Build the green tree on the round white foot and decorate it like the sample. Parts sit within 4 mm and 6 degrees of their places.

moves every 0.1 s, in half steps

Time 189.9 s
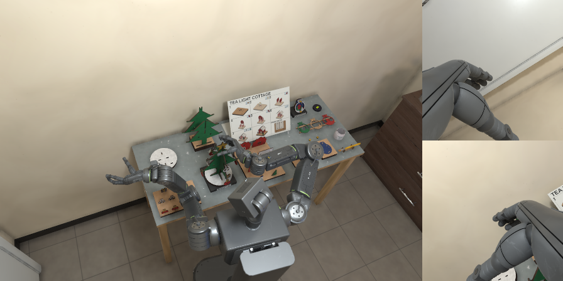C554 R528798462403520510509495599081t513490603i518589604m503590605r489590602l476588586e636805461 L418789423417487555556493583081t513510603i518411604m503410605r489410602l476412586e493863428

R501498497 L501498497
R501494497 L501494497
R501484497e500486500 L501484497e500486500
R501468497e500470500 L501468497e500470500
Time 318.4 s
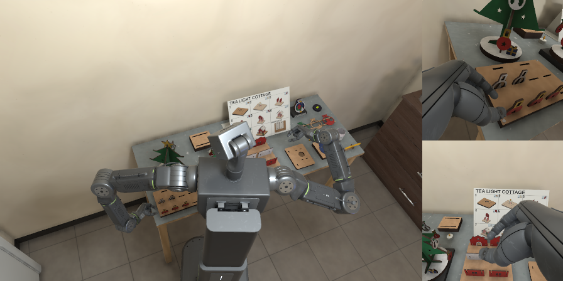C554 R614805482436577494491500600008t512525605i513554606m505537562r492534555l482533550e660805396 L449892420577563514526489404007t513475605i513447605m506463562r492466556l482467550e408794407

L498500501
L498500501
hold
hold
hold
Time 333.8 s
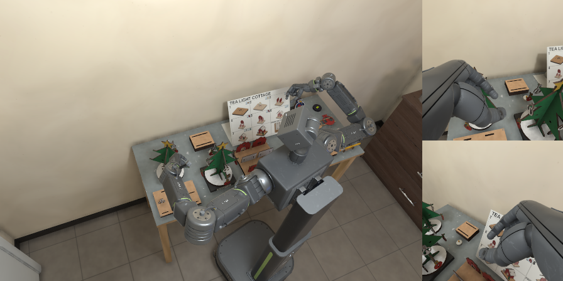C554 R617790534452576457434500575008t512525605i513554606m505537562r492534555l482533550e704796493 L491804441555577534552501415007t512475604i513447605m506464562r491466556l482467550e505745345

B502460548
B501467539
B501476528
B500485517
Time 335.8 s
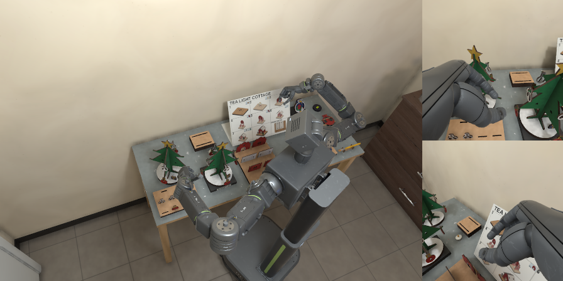C554 R613806542457577452426500567008t512525605i513554606m505537562r492534555l482533550e705811515 L498821437551577540561501421007t512475604i513447605m506464562r491466556l482467550e526760342

R502552499e498554501 L501552497e500554500
R502550499e500552500 L501550497e500552500
R502550499e500550500 L502550499e500550500
R501550497e500550500 L502550499e500550500
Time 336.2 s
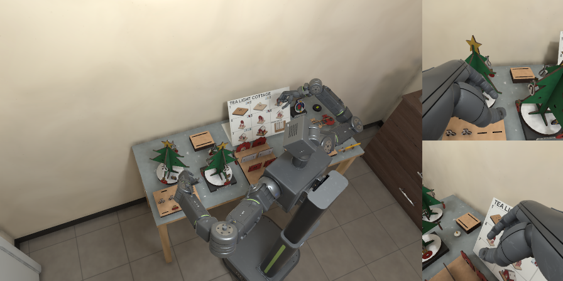C554 R613815542457577452426500567008t512525605i513554606m505537562r492534555l482533550e705820515 L498830436551577540561500421007t512475604i513447605m506464562r491466556l482467550e526768342

R501548497e501550502 L502548499e500550500
R501548497e501550502 L501548497e502552499
R502544499e500548504 L501544497e504550500
R502534499e498542505 L501534497e506542499
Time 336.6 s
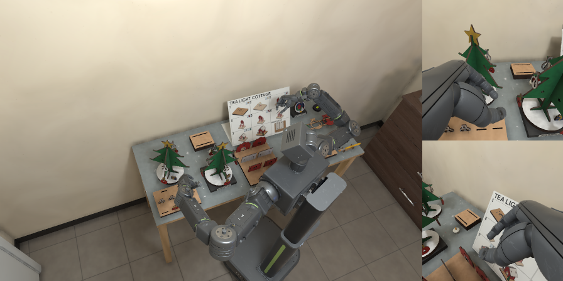C554 R613823542457577452426500567008t512525605i513554606m505537562r492534555l482533550e705828515 L498838436551577540561500421007t512475604i513447605m506464562r491466556l482467550e526777342

hold
hold
L502502499
hold
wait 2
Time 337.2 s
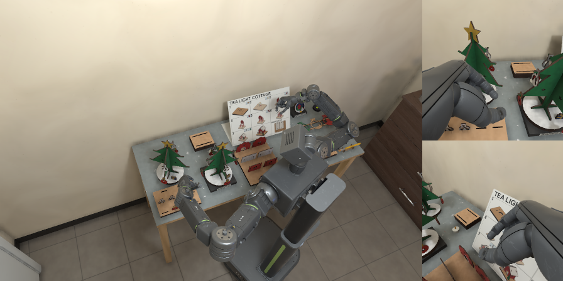C554 R613824542457577453426500567008t512525605i513554606m505537562r492534555l482533550e705831515 L498839436551577540561500421007t512475604i513447605m506464562r491466556l482467550e527780342

hold
L494496501503498501500
L480492505509496505500
L459484511517492512500e492514497
L435476516525486519500e488522497
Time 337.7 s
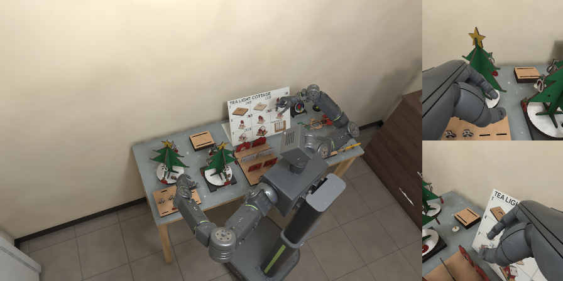C554 R613824542457577452426500567008t512525605i513554606m505537562r492534555l482533550e705831515 L494838438547576545563507423007t512475604i513447605m506464562r491466556l482467550e526781342

L406466517531478527500e484528499
L377462513535468534500e479538497
L350460502535458539500e475546499
L325466488530446543500e468556502
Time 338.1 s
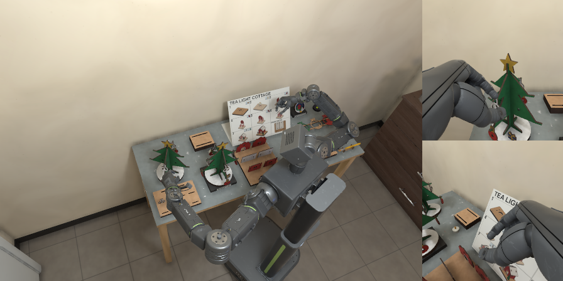C554 R613824542457577453426500567008t512525605i513554606m505537562r492534555l482533550e705831515 L473831441523572565572533438007t512475604i513447605m506464562r491466556l482467550e523786342

L305478466521436543500e468562502
L294498443508428539500
L294526420493422530500e461574512
L308558403475422517500e457576521
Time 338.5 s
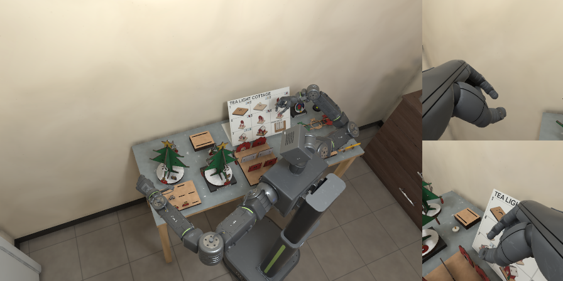C554 R613824542457577453426500567008t512525605i513554606m505537562r492534555l482533550e705831515 L438831432481570569580551470007t512475604i513447605m506464562r491466556l482467550e517796343

L333592395460428500500e454578529
L369626397449440478500e455578535
L413650409442458459500
L459660433443482443500
